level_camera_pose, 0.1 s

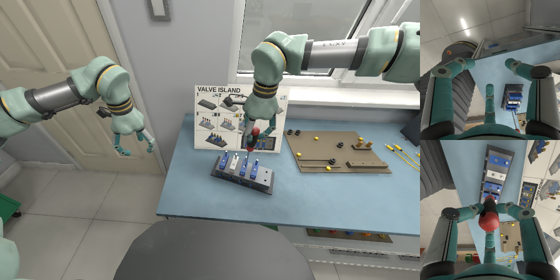R 140 369 380, 0 100 -2, 62 1 79, 25, tips 0 -21 146, 17 10 145, -18 10 146. L -241 414 371, -1 100 0, -19 0 98, 62, tips 0 39 147, 34 -19 146, -34 -20 146. Base. Head 5 46. Camera 1393, 0 72 69, 100 0 0
R535592345500600498562501579025t500500500i500500500m500500500 L440603343499600500481500598062t500500500i500500500m500500500 B500500500 E500500

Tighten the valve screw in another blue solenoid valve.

R535592345500600498544502590010t499521489i483488490m524482484 Lm499500500
